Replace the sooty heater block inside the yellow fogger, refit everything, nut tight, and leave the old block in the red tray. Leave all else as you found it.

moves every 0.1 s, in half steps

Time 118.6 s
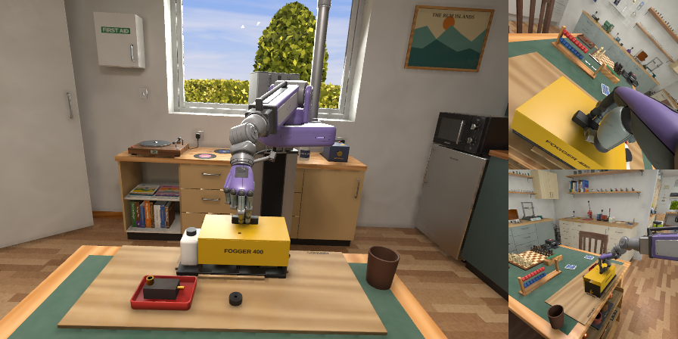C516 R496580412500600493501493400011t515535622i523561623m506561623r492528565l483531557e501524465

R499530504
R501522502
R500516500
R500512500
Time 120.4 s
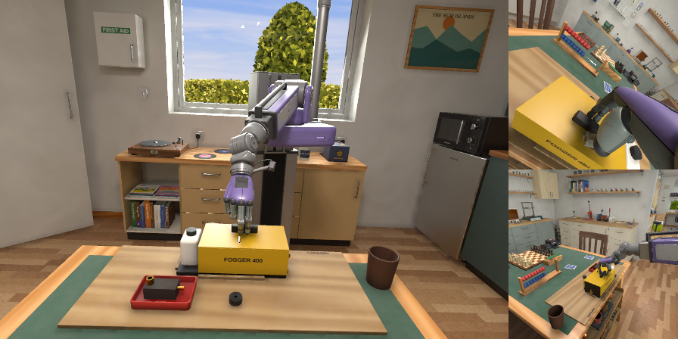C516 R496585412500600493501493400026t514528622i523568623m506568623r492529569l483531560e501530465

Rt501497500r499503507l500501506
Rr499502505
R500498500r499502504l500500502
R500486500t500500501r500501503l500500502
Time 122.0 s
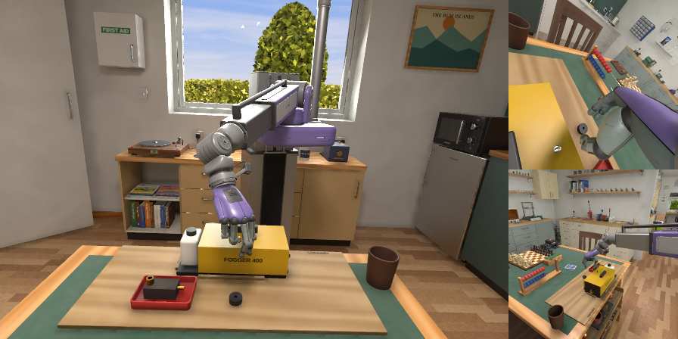C516 R494583385500600497553498415037t515522622i524573623m506574623r491532578l482532570e485528430

R496550441502466501500
R498562449502470501500
R497568461502476499500
R497560476502486499500
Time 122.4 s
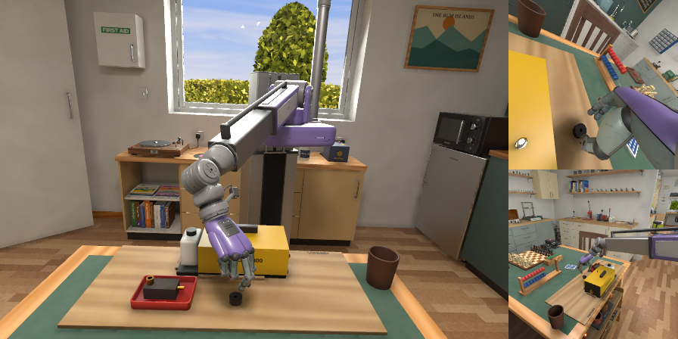C516 R493597373500600500572500430037t515522622i524573623m506574623r491532578l482532570e480539414

R499540490500494500500
R500520500
hold
hold
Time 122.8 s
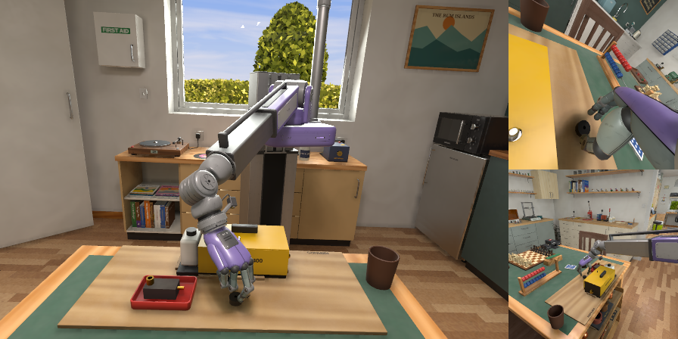C516 R493601372500600500573500431037t515522622i524573623m506574623r491532578l482532570e479544411

hold
hold
R501510502
R501522502t500502500i500498500m500498500
R501528502t500505500i500495500m500494500
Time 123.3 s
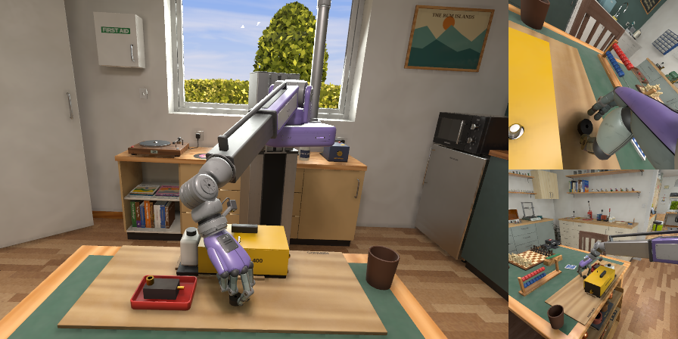C516 R493604372500600500573500431035t515523622i524572623m506573623r491532578l482532570e479546411

R501526502
R501514502t500505500i500495500m500494500
Rt500504500i500495500m500494500
Rt500504500i500495500m500494500
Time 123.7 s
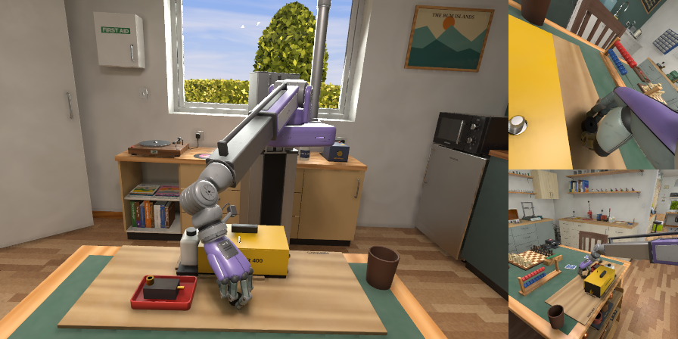C516 R493607372500600500573500431024t515527622i524566623m506566624r491532578l482532570e479549411

Rt500499500i500495500m500500499
R500494500t500504499i500498500m500497499
R500492500t501512496i499495499m500494497r500499497l500500499
R501488502t502520494i498493498m500490497r500499496l501499496
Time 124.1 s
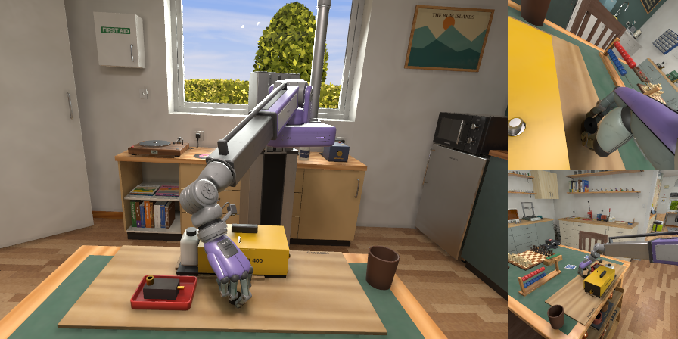C516 R493606372500600500573500431023t515527622i524565623m506565623r491531578l482532570e479549411

R501486502t501515495i499494498m500492497l502499496
R499488502i499493498m500491497r500499496l502500496
Rt501514496r500499496l502500496
Rr500499496l501499496
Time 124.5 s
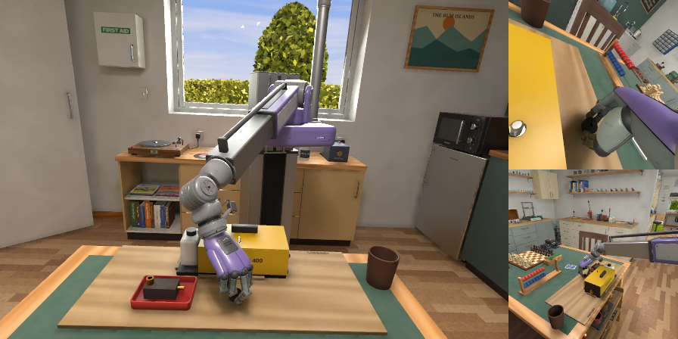C516 R493605373500600500573500431022t515528622i524564623m506565623r492530573l484531563e479547412

R500498500r500499496l501499496
Rr500499496l500499496
hold
R501488504500496500500i499494499r500499496l500500498
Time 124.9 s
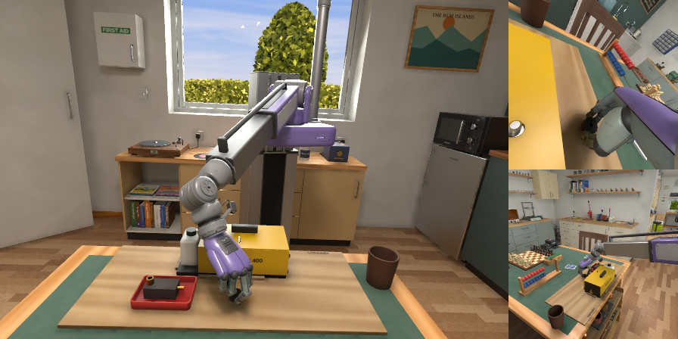C516 R493605372500600500573500431022t515528622i524564623m506565623r492529569l484530559e479547411

R501472510500490500500r500499496
R502450520500472500500
R502430535500446500500r500500496l500501499
R501416548502426499500t501515495i499493498
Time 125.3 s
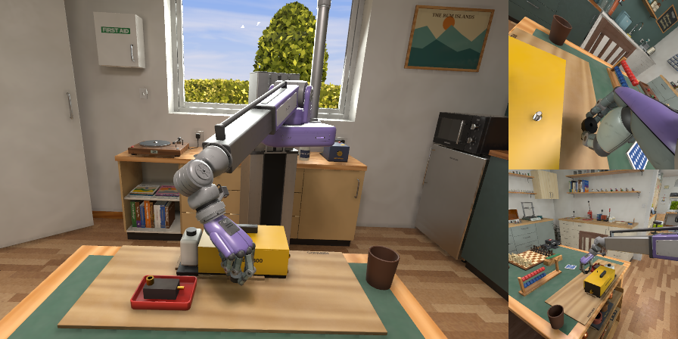C516 R493594377500600499588500453022t515528622i524564623m506565623r492528566l483531557e477539411

R501416556502416499500t501517494i499492498m499490496
R502420558502412499500t501519494i499491498m499489496r500500497
R500426558502410499500t501520493i498491498
R501438556502410501500r500501498
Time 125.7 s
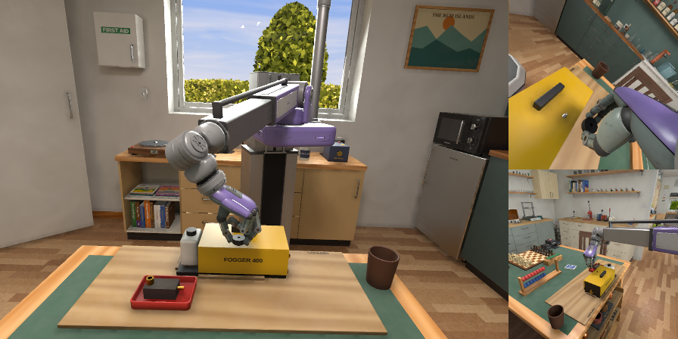C516 R493578389500600499599500513021t515528622i524564623m505565623r492528565l483531556e475525406

R501452556502412501500
R503474547504428499500
R501500533504452499500
R501512516502474499500
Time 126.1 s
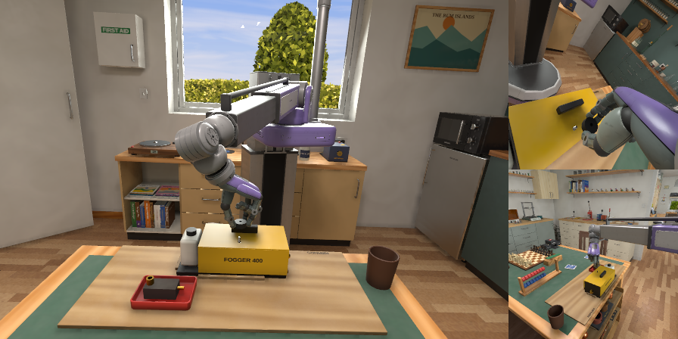C516 R493575397500600500584500554021t515528622i523564623m505565623r492529564l483531556e480521403

hold
R501502502
hold
hold
hold
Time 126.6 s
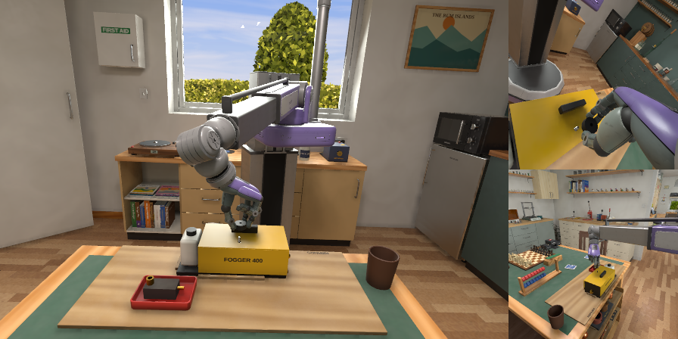C516 R493575397500600500583500556021t515528622i523564623m505565623r492529564l483531556e481522402

R500510506
R499524511500498500500
R498530513
R499526511
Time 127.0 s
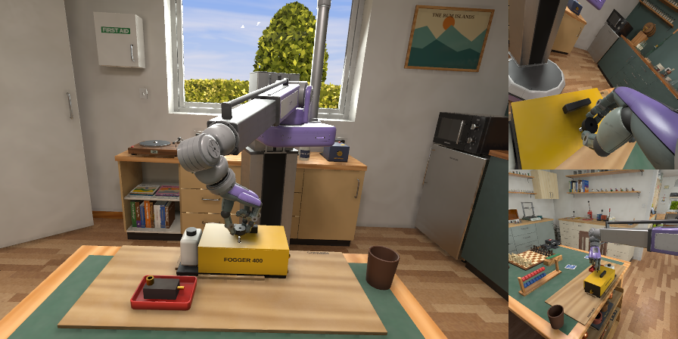C516 R493580399500600500582500557021t515528622i523564623m505565623r492529564l483531556e481525403

R500520506
R501514502
R501508502
R501504502
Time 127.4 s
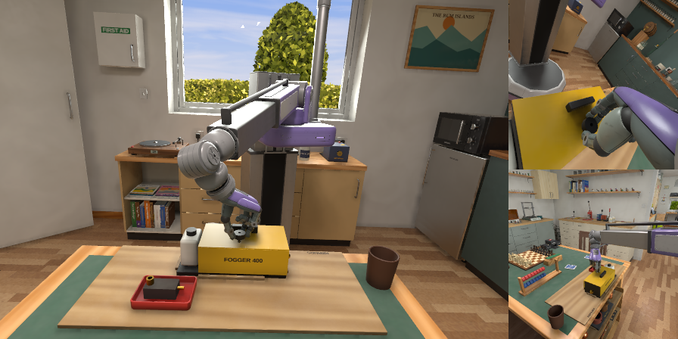C516 R493583400500600500582500557021t515528622i523564623m505565623r492529564l483531556e481529404

hold
hold
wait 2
R502498501
hold
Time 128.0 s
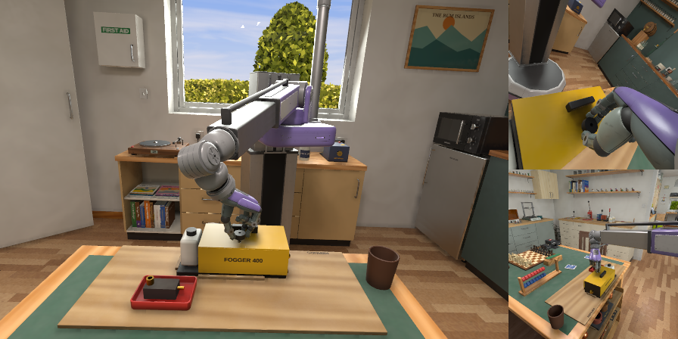C516 R493583399500600500582500557021t515528622i523564623m505565623r492529564l483531556e481529404

hold
hold
R501502502
R500504500
R500504500500504500500
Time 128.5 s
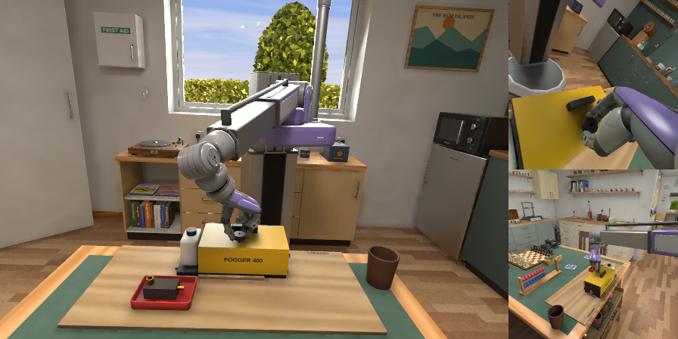C516 R493584399500600500583500556021t515528622i523564623m505565623r492529564l483531556e481529404

R500502500500524500500
R501500502500550500500t500519493i499491498m500488495
R501500502498580501500
R501498502498602501500
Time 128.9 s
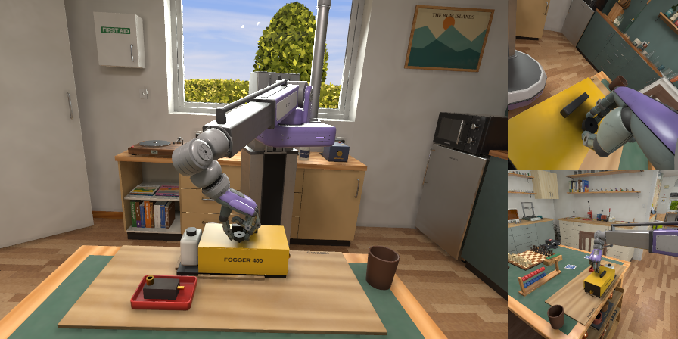C516 R493584399500600500598500518021t514528622i524564623m505565623r492529564l483531556e477529411

R501498502498612501500
R501500502500612500500
R501500502498612501500
R499498502498614501500
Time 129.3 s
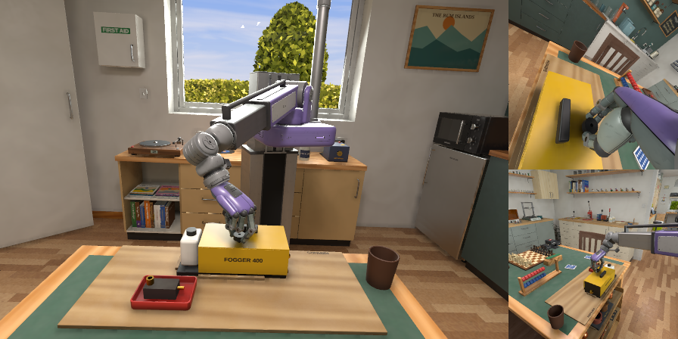C516 R493584399500600501581501442021t513528622i524563623m505565623r492529564l483531556e478529432

R499498502499614502500
R499500502499614502500
R499500502499610502500t503520493
R499498504499608502500
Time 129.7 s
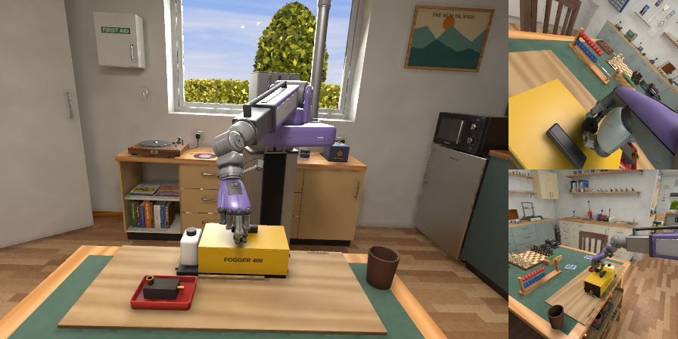C516 R493584399501600501514501401021t514529621i524564623m505565623r492529564l483531556e492528447

R501498502499604502500
R501498502499598504500t503518494
R501500504499596504500
R501500502501598504500
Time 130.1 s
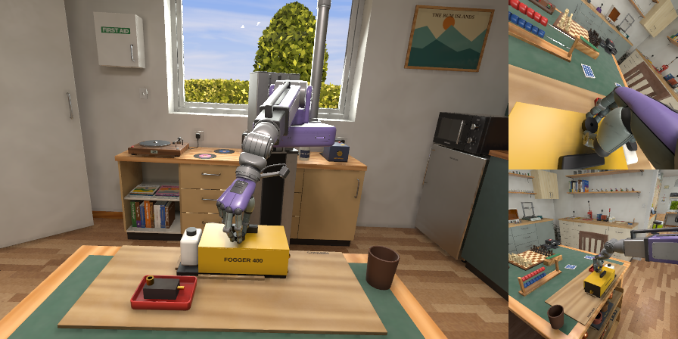C516 R493584399501600500447501415021t514529622i524564623m505566623r492529564l483531556e508528449

R501498502501604502500
R501498502501608504500
R501498502501612504500
R501498502502616501500
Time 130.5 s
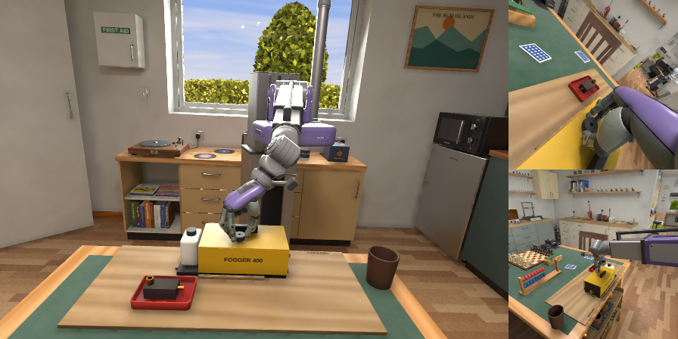C516 R493584399500600499403500476021t515529622i524564623m505566623r492529564l483531556e521528437

R501498502502614501500
R501498502502614501500
R501498502502614501500
R501498502502616499500
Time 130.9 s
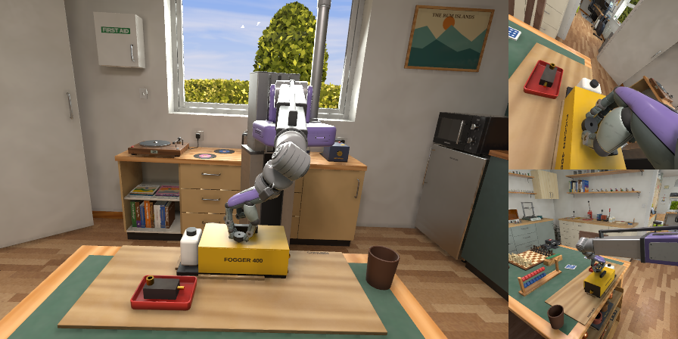C516 R493584399500600499416500554021t515529622i524564623m505565623r492529564l483531556e522529415

R501498502504606499500t501511497i499494499m500492497r500500499
R501498502504588499500t500502500i500499500m500499500r500500499l500500501
R501498502502560499500t499500500i500501500m500501500r499500500l499500500
Rt500500499m500501500r499500500l501500500
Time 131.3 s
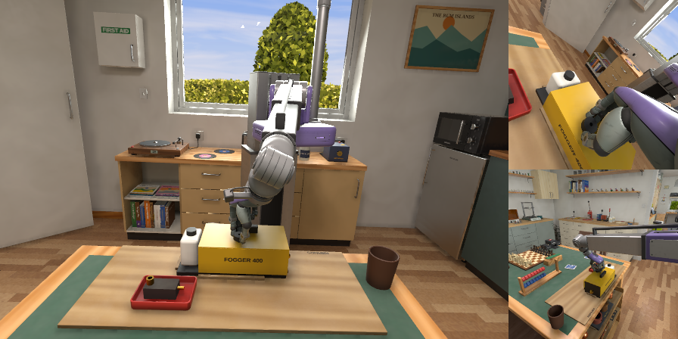C516 R493584399499600500457500590024t515527622i525566623m506567624r492529564l482531556e513529401

R501500502500494500500t500500499i500501500m500501500r500500499l501500500
R501500502500464500500t500499500i500501500m500501500r501500500l501500500
R501498502500438500500t500496500i500504500m500504500
R501498502500414500500t499492500i499508499m500508499r500500504l500500506
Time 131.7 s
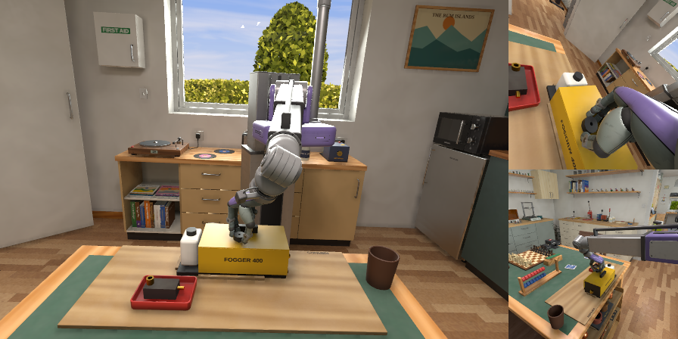C516 R493584399500600500433500574029t515525622i525568623m506569623r493529565l483531556e517529404

R499498502500396500500t499491500i499509500m500508500r499499506l500499507
R499498502500386500500t500495500r499501509l499500507
R501498502500384500500m501502500l500500506
R501496502498384501500r500502505l500502508
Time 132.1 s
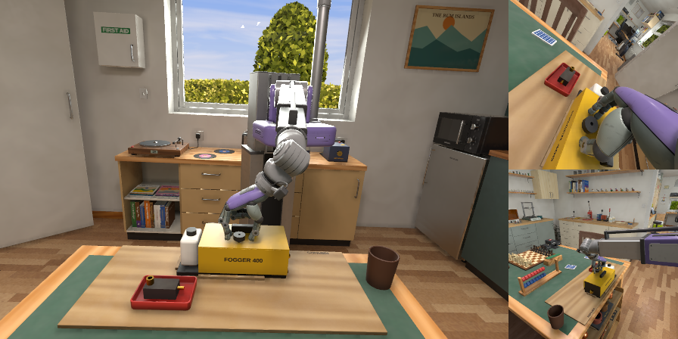C516 R493585399501600501400501504043t515518622i524576623m506576623r492530574l482531565e523529423

R501496502498386501500t500501500r500502504
R501498502498386501500r500501503l500501502
R499498502498388501500l500501502
R499496502498390501500l500501502
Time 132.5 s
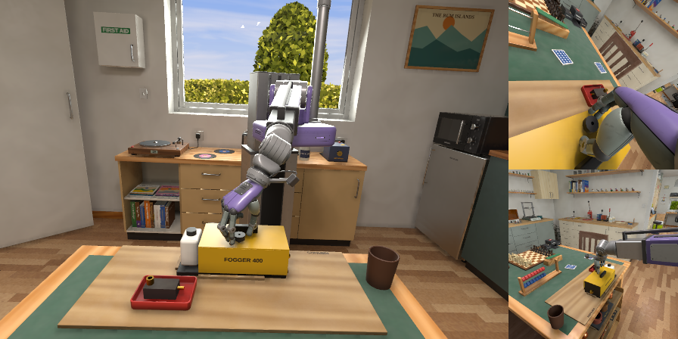C516 R493585400500600502427501432042t515519622i524576623m507576623r492531578l482532569e517528442

R498496501496394501500
R498496501496398499500
R498496501498400499500l500500501
R498496499498398499500
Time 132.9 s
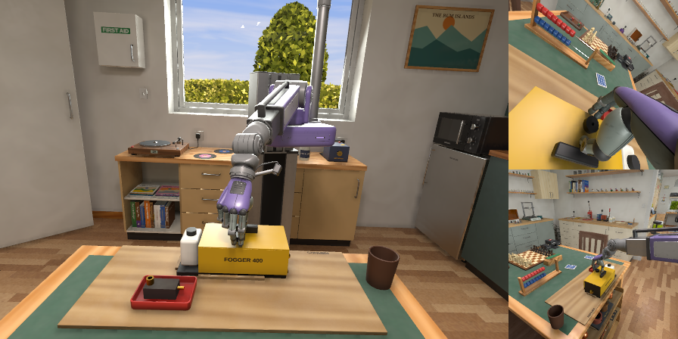C516 R493585400499600502481501402042t515520622i524576623m507576623r492531578l482532570e503528450

R498498499498394499500
R498498499499390498500
R498496501499386498500
R498496501499386498500
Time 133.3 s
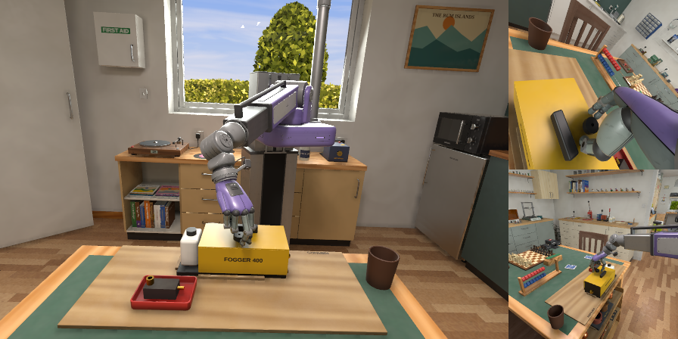C516 R493585400499600501555502416042t515520622i524576623m507576623r492531578l482532570e486528443

R498498501499386498500i500497500m500499500
R498498499501386498500t500504500i500493500m500495500
R498498499501386498500i500493500
R499498498502386499500t500504500i500492500m500495500
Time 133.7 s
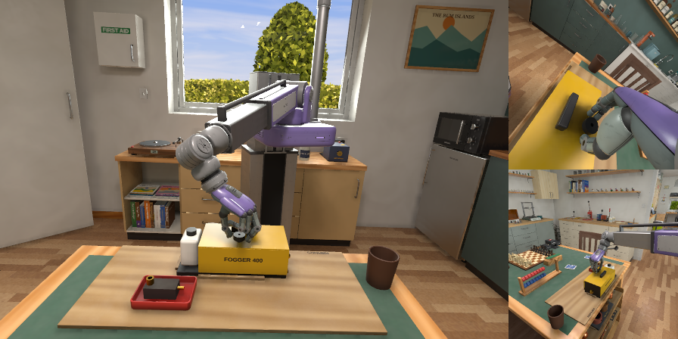C516 R493585399499600499600501491033t515523622i524570623m507572623r492531578l482532570e476529424

R500498500502386499500t500504500i500492500m500495500
R500498500502400499500t500504500i500492499m500495500
R500498500502422499500t500504500i500493499m500495500
R500498500502450499500t500504500i500498500m500495500
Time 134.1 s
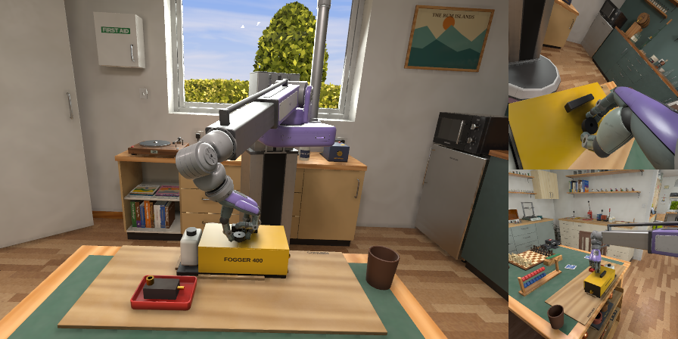C516 R493585399500600500585500552024t516526622i524564623m507566623r492531578l482532570e480529406

Rt500499500m500495500
Rt499501500i499498500m500499500
Rt499509498i499494499m500496498r500500498l501500499
Rt500516495i498491498m499493497r500499496l501499496
R498498501500518500500l502499496
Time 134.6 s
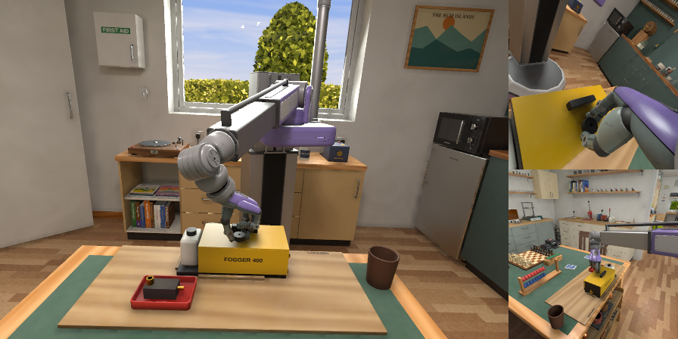C516 R493584399500600500583500556023t516527622i524564623m507565623r492531578l482532570e481530404

R501498502500542500500t500515496i498490498m499492497r500499496l502499496
R501498502500570500500t501515496m500491497r500499496l502500496
R501498502500594500500t501516495i499489497r500499496l501499496
R500498500498610501500t502517494m500491496r500499496l501499496
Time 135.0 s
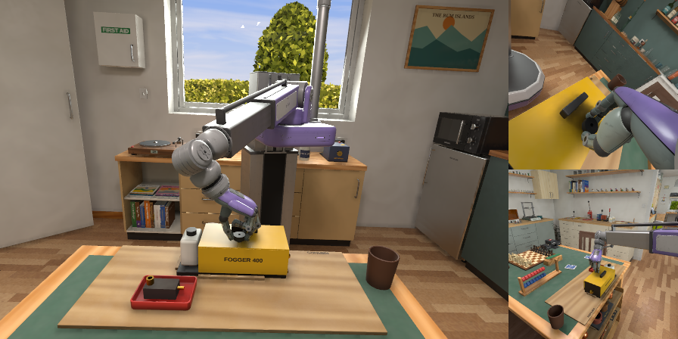C516 R493585399500600501599500514021t515527622i524563623m506564623r492530573l484531563e476530414

R500498500498614501500t502519494m499489496r500499496l500499496
R499498502498616501500t503520493i498489497r500499496
R499498502498614501500r500499496l500500498
R499498502499612502500r500499496l500501498
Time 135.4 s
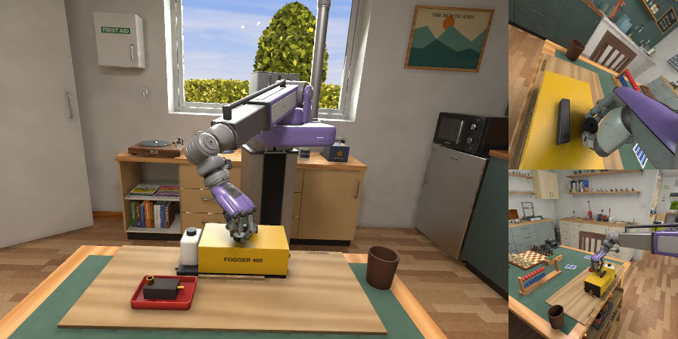C516 R493585399500600501579501438021t515528622i525562623m506565623r492528568l483530559e479529435

R499498502499614502500m500488495r500500496
R499498502499612502500
R499498504499610502500
R501498504497604503500i497488497r500500497l501500500
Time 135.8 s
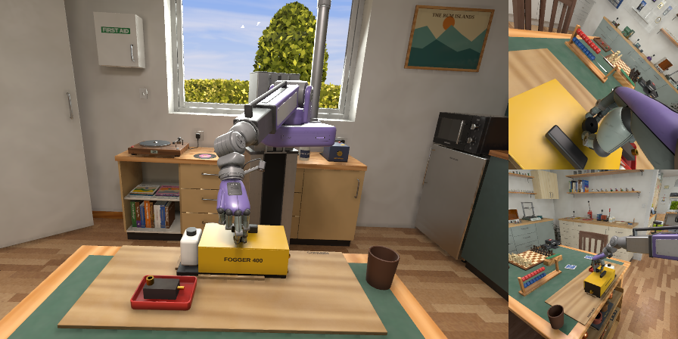C516 R493585399501600502510502401021t515528622i525563623m506565623r492528566l483531557e495528448

R501498504497598503500
R501498504499596502500
R501498504501600502500
R501498502501602502500
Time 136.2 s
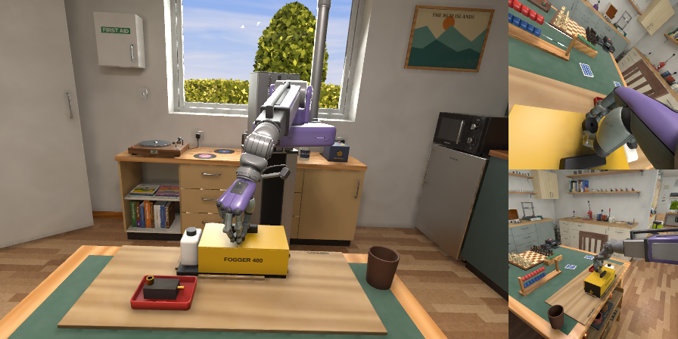C516 R493585399501600500444501417021t515529622i524564623m506565623r492528564l483531557e511528448

R501498502501608504500
R501498504503612503500
R501496502502614501500
R501496502502614501500
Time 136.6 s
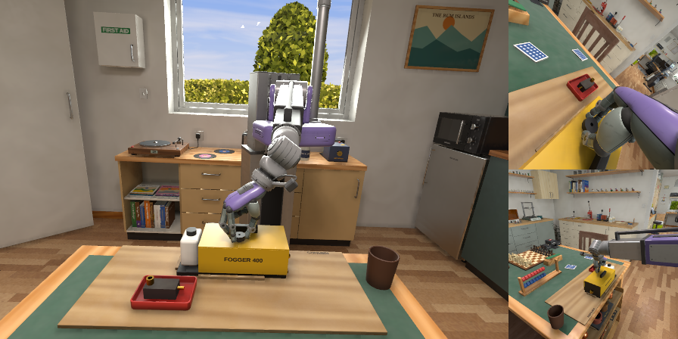C516 R493585399501600500404501471021t516529622i524564623m506565623r492528564l483531557e522529433

R501498504502614501500
R501498504502614501500
R501496502502614501500
R502496501502610501500t501514496i498490498m500491497
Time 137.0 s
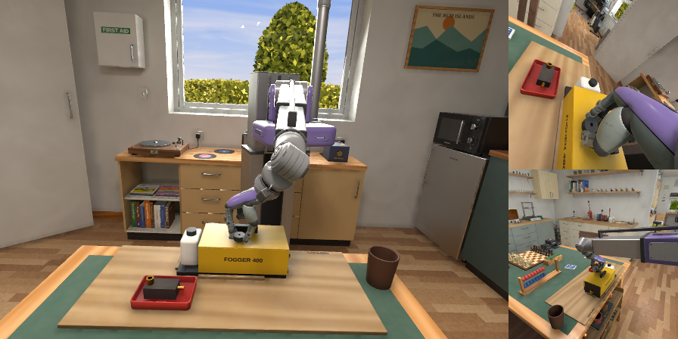C516 R493585399500600499418500558021t516528622i524563623m506564623r492528564l483531557e521529411

R502496501502592499500t500505499i499497499m500497499r500500499
R501496502502570499500t500499500i500501500m500501500r500500501l501500500
R501498502501538498500r499500500l499500500
R501498502501506498500i500501500m500501500r500500499l499500500
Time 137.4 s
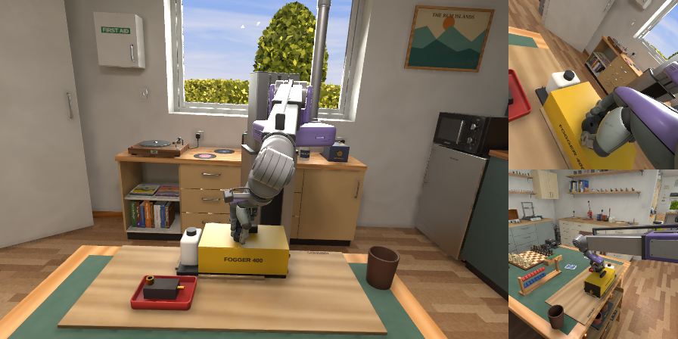C516 R493585399499600500457500590024t516527622i524565623m507567624r492528565l484531557e513530400

R501498502500474500500t500499500i500501500r500500499l500500501
R501500502500448500500t500497500i500503500m500503500l501500500
R501498502500420500500t500493499i500509499m500507499r500500503l500500502
R501498502500400500500t499490499i499511499m500509499r499501506l500501505
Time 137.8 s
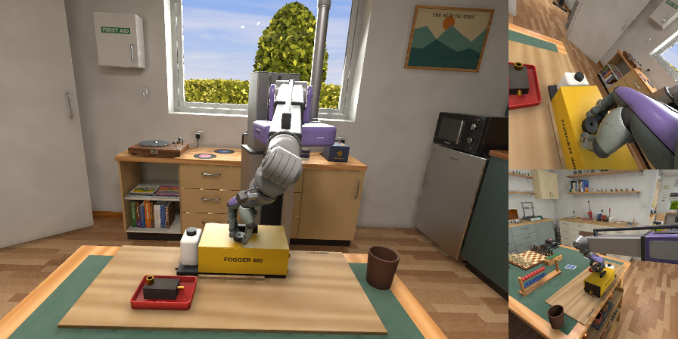C516 R493585399500600500430500571030t516524622i524569624m507570623r493528565l483531557e518530406

R501498502500388500500t499494500i499508499l500499508
R501498502500386500500t499498501r499502509l500501509
R501498502498386501500l500500504
R501496502498386501500r500502505l500501503
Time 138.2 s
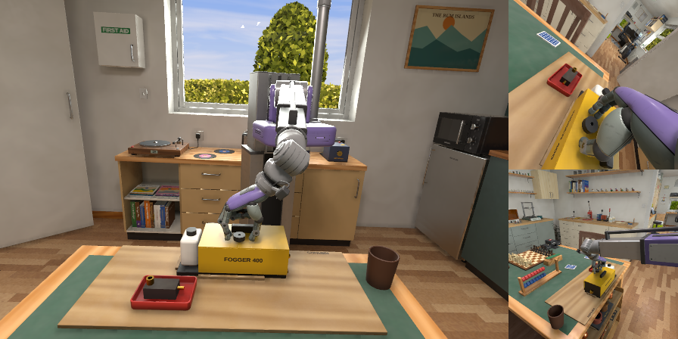C516 R493585399501600501400501500043t515518622i523577623m507576623r492530575l483531565e523529427

R501498502498386501500l500501502
R499498502498386501500r500501502l500501505
R499498502498390501500
R499496502498394499500
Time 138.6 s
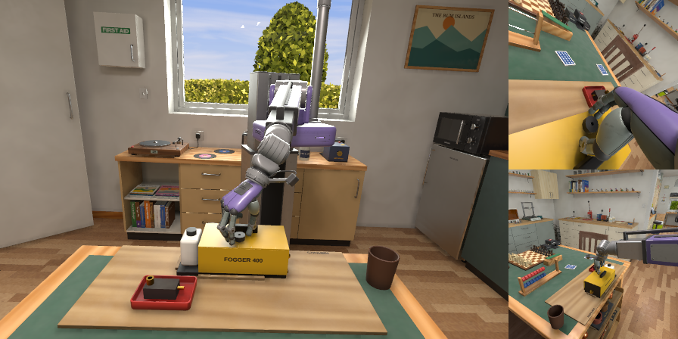C516 R493585399500600502430501429043t515519622i523577623m507576623r492531578l483532569e515528445

R498496501498398499500
R496496501498404499500i500499500
R496498501498404499500
R498498501498398499500l500501501
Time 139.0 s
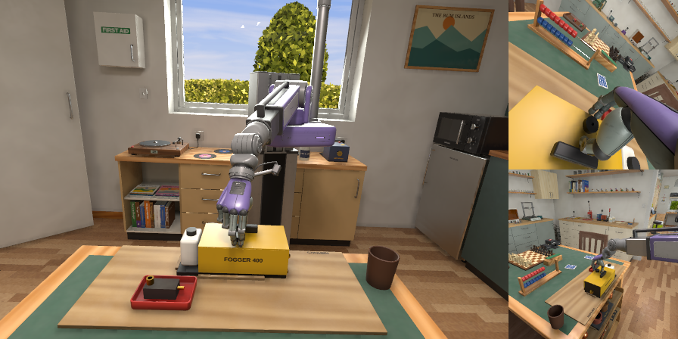C516 R493585400499600502492502400042t515519622i523576623m507576623r492531579l482532570e500528450

R498498499498392499500
R498496499499388498500
R498496499499386498500
R500498500501386496500
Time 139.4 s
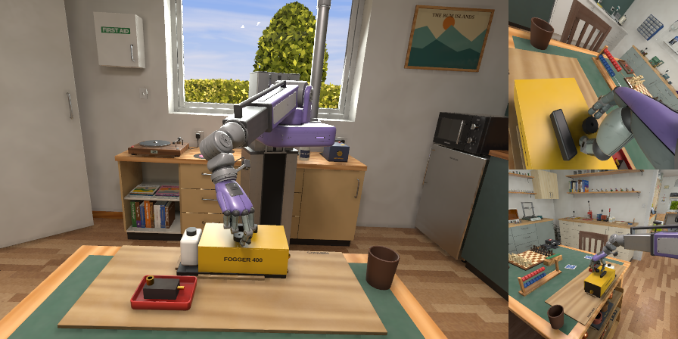C516 R493585399498600500564502424042t515519622i523576623m507576623r492531579l482532570e483528440

R500498500501386498500t500503499i500499500m500498500
R498498501501388498500t500506499i500496500m500496500
R498498501501386498500m500496500
R500498500502386499500t500504500m500496500
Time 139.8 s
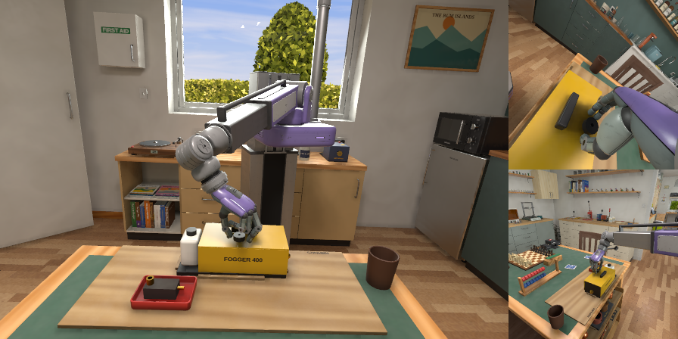C516 R493585400499600499600501494035t515523622i523573623m507573623r492531579l482532570e476529420

R500498500502394499500t500503500i500497500m500496500
R500498500504412499500t500503500m500496500
R500498500504438499500t500503500i500497500m500496500
R500498500502468499500t500499500m500496500
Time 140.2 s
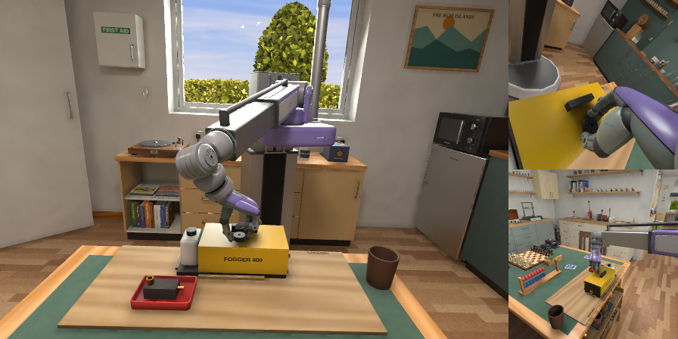C516 R493585399500600500587500549029t515526622i523570623m507569623r492531579l482532570e480530405

Ri500498500m500496500
Ri500497500m500496500
Rm500496500
R500498500500510500500i500497500m500501500
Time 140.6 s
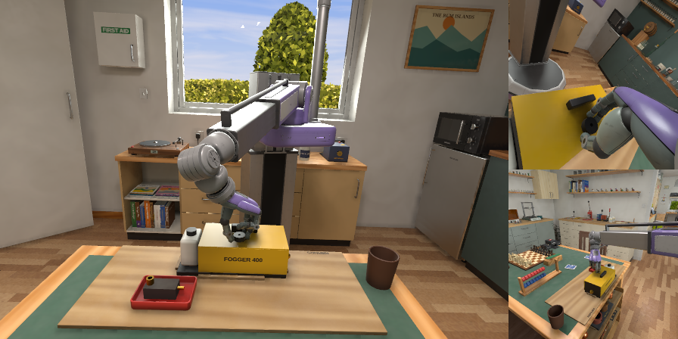C516 R493585399500600500582500557026t516524622i523567623m507565623r492531579l482532570e481530404

R498498501500532500500i500497500
R499498502500560500500
R501498502498586501500t500505499i500499500m500496499r500500499
R501498502498604501500t501513497i499496499m499491498r500499496l501499497
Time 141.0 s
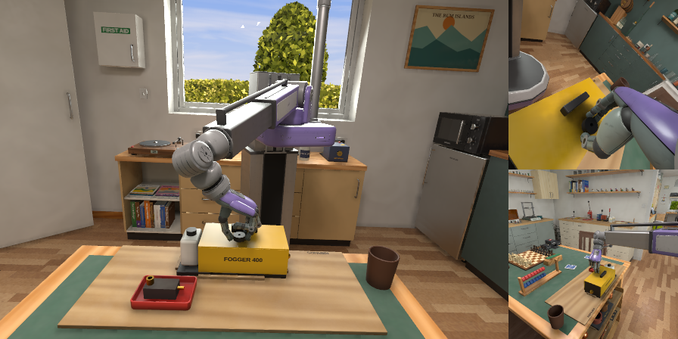C516 R493585399500600501598500522026t515525622i524565623m507567623r492531579l482532570e476530412

R501498502498612501500t501519494i499492498m499488496l501499496
R499498502498614501500r500499496
R499498502498614501500t501518494i499491498m500488495r500499496l501499496
R499498502498614501500r500499496l501500496
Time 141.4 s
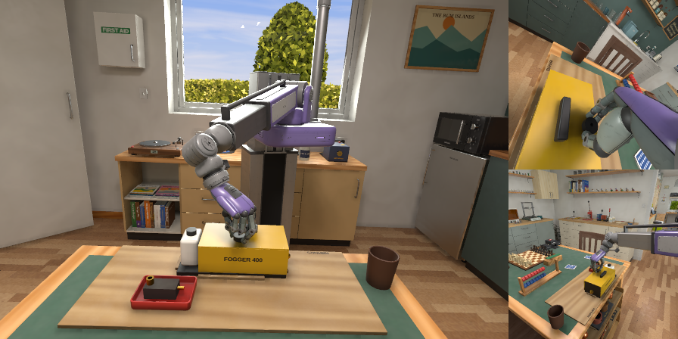C516 R493585399500600501583501444021t515528621i524564623m506565623r492530575l483531566e479529433

R501498502498612501500r500499496
R501498502499612502500t502517494r500499496l501500496
R499498504499610502500i498492498r500499496l501500496
R499498504499606502500
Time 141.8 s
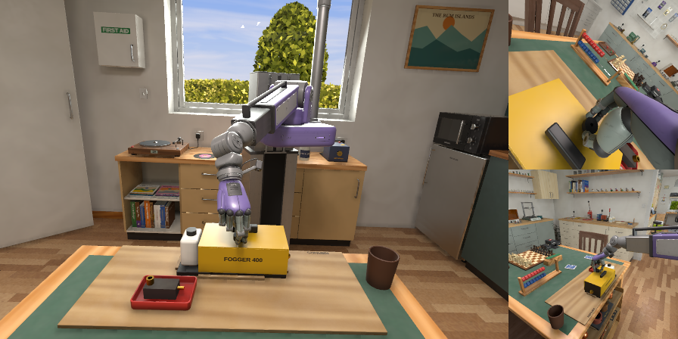C516 R493585399501600501517501402021t515529621i524564623m507566623r492529570l484531561e493528448

R501498504499600502500m499487495r500499496l500500497
R501498504499596502500
R503498503501596504500t502516495r500500496l500500498
R501498502501600504500
